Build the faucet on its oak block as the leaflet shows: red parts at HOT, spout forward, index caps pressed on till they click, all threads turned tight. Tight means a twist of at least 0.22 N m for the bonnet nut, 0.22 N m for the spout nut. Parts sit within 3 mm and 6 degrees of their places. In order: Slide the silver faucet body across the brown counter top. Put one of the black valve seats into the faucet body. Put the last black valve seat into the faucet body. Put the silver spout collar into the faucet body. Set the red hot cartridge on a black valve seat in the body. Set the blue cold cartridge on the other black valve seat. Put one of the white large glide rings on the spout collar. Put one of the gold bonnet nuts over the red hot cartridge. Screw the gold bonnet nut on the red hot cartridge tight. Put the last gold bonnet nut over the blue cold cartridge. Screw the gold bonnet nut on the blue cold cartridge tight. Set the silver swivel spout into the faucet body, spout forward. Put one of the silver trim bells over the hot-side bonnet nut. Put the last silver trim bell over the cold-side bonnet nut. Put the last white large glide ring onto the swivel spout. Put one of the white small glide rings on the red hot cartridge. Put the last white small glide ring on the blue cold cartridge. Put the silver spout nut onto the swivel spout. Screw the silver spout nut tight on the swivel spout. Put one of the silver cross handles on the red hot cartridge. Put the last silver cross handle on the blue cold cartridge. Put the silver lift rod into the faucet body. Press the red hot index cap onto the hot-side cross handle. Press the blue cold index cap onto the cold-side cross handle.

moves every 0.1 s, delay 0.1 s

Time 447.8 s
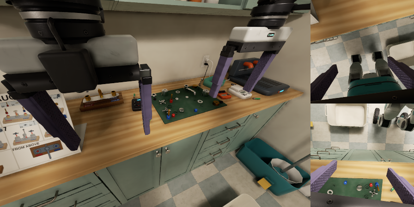C536 R563550324500600500403500475128e610493266 L479552283500600500597500525128e409501261 E485537

hold
R500497500 L500497500
R500490500e500491500 L500490500e500491500
R500483500e500482500 L500483500e500482500
R500480500e500479500 L500480500e500479500
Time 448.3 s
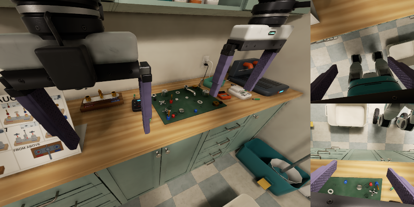C537 R563549324500600500403500475128e610494266 L479552282500600500597500525128e409502261 E485537

R500482500e501481500 L500483500e499481500
R500488500e501487500 L500488500e499487501
L500496500
hold
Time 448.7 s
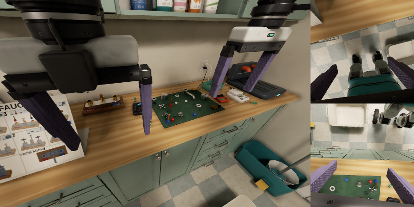C536 R563550324500600500403500475128e610493266 L479553283500600500597500525128e409501261 E485537

hold
hold
hold
R500500500 B499500495
B496500485
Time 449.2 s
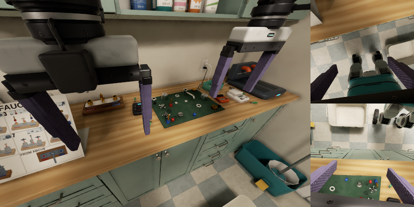C536 R563550324500600500403500475128e610493266 L479552283500600500597500525128e409501261 E485537

B493500474
B490500463
R501500499 B487501453
R501500499 L501500500 B485501444
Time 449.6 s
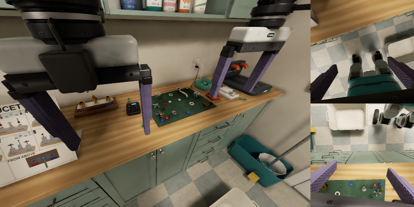C537 R563550324500600500403500475128e611493263 L479552282500600500597500525128e410501262 E485537

B483501437
B481501431
R501500500 B480501427
B480501424
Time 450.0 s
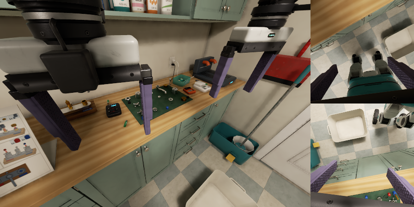C537 R563550324500600500403500475128e612493261 L479552283500600500597500525128e411501263 E485537

B480502423
B480502424
R500499499 B480501427
B481501431
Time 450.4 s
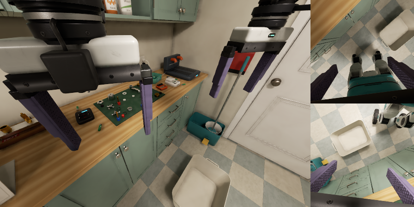C537 R563550324500600500403500475128e610493266 L479552283500600500597500525128e409501261 E485537

R500500500 B483501437
B486501444
B488501453
B490501462
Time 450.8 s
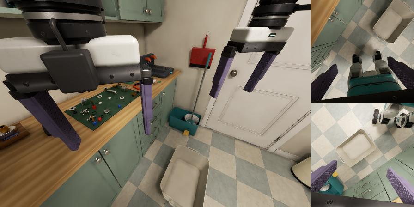C536 R564550324500600500403500475128e611493263 L479552283500600500597500525128e410501262 E485537

R499500500 B493500473
L499500500 B496500484
R498500502
hold
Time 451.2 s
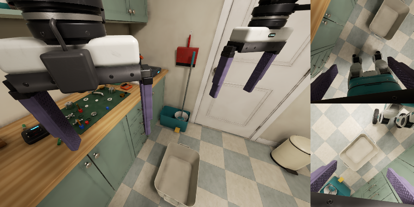C536 R563550324500600500403500475128e610493266 L479552283500600500597500525128e409501261 E485537

R499500500 L499500500 B502500500
B503500499
B504500499
B504500500
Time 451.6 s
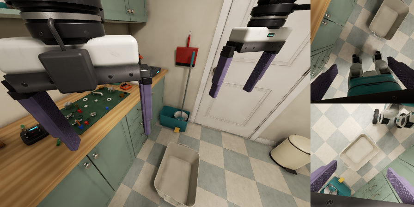C536 R563550324500600500403500475128e610493266 L479552283500600500597500525128e409501261 E485537

B505500500
B507500499
B508500499
B508500499
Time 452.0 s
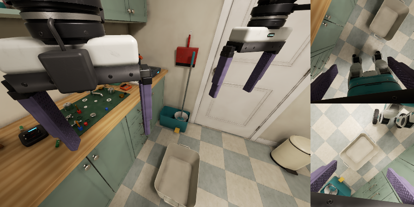C536 R563550324500600500403500475128e610493266 L479552283500600500597500525128e409501261 E485537

B508500499
B509500499
B510500499
B510500499
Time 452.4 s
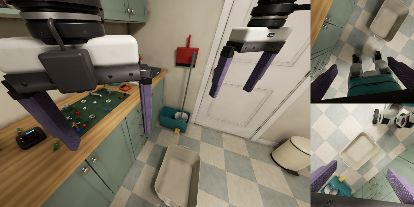C536 R563550324500600500403500475128e610493266 L479552283500600500597500525128e409501262 E485537

B510500499
B511500499
B511500499
B510500499
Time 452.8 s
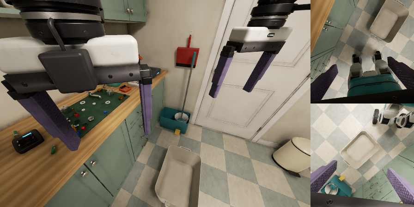C536 R563550324500600500403500475128e610493266 L479552283500600500597500525128e409501261 E485537

B510500499
B510499499
B510499499
B509500499
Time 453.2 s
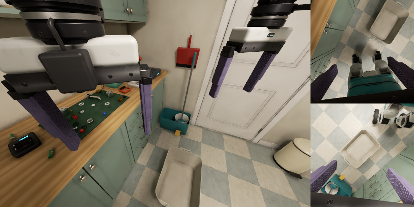C536 R563550324500600500403500475128e610493266 L479552283500600500597500525128e409501261 E485537

B508501499
B508500499
B507500499
B506500500
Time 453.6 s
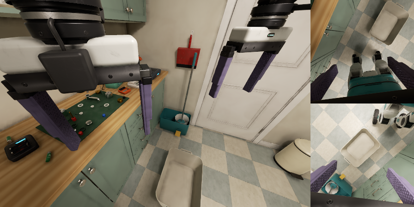C536 R563550324500600500403500475128e610493266 L479552283500600500597500525128e409501261 E485537

B505500500
B505500499
B504500499
hold
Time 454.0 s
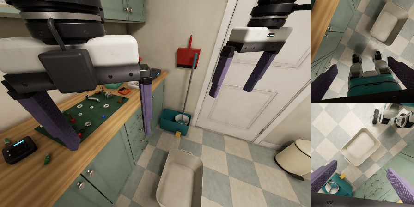C536 R563550324500600500403500475128e610493266 L479552283500600500597500525128e409501261 E485537

hold
hold
hold
hold
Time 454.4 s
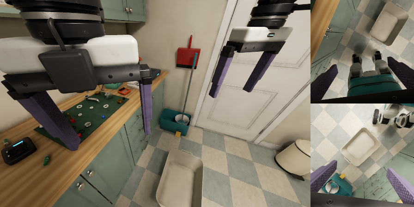C536 R563550324500600500403500475128e610493266 L479552283500600500597500525128e409501261 E485537

hold
hold
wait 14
R501500500
R503500500500501500500
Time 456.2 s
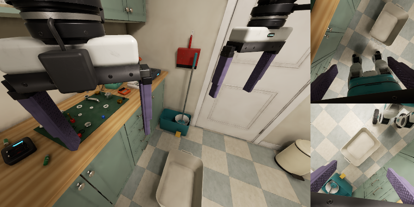C536 R563550324500600500403500475128e610493266 L479552282500600500597500525128e409501261 E485537

R506500499500503501500
R510500498501504501500
R514500498501505501500e508503490
R517501497501506502500e509504488
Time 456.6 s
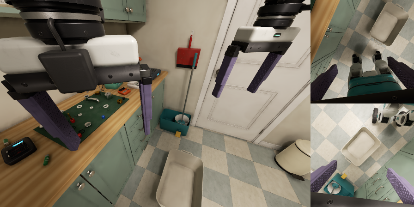C536 R567550323499600501402499479128e612494264 L479552282500600500597500525128e409501261 E485537

R519502496501507502500e512507487
R521503495501508502500e514510487
R522505494500508503500e515512486
R522507493500509504500e516515485
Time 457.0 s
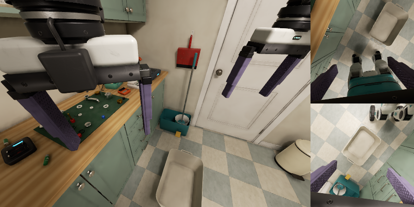C536 R576552321494600503400495492128e619499257 L479552282500600500597500525128e409501261 E485537

R521510492500509505500e517517485
R519513491499509505500e517520486
R517515491498509505500e516522488
R513518491498508506500e516526490
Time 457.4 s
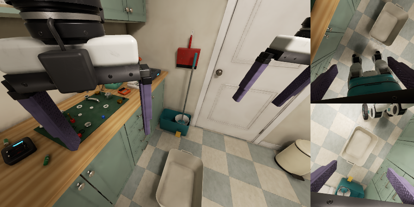C536 R585557317486599503401486506128e627508250 L479552282500600500597500525128e409501261 E485537

R508520492498506507500
R503522492497505507500
R498523493497504507500e511530500
R493523494497502507500e510534504
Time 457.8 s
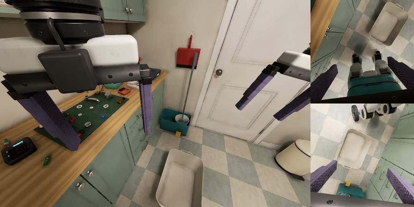C536 R587566314476597501404476514128e632518248 L479552282500600500597500525128e409501261 E485537

R487523495496500506500e508533508
R482522496496499505500e505531513
R477520497497497505500e503530515
R475517497497495504500e501528518
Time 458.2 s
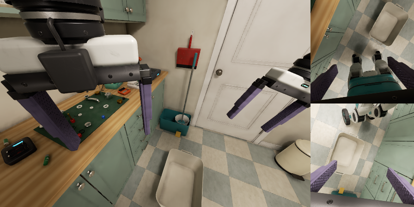C536 R579576312466594496407467515128e636535252 L479552282500600500597500525128e409501261 E485537

R472515497498494502500e498523523
R470513498499493501500e495519525
R470510498499493500500e493516527
R472508498500492498500e491511527 Le501499500
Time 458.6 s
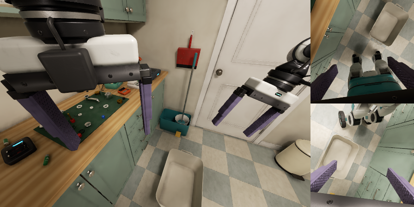C536 R568582311465593491406466507128e635543260 L479552282500600500597500525128e409501261 E485537

R473506498501492497500e490505528
R474504497502491496500e488500527 Le499499499
R477503497502492495500e488496525 Le500500499
R481502498503493494500e487494522
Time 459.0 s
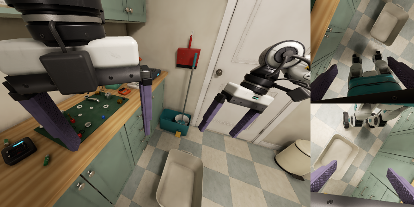C536 R555584310473596488404472493128e629545275 L479553282500600500597500525128e409501261 E485537

R484501498503493493500e487490520
R487500498504494493500e489488517
R489499499504495493500e490489515
R492500499504495493500e489488514
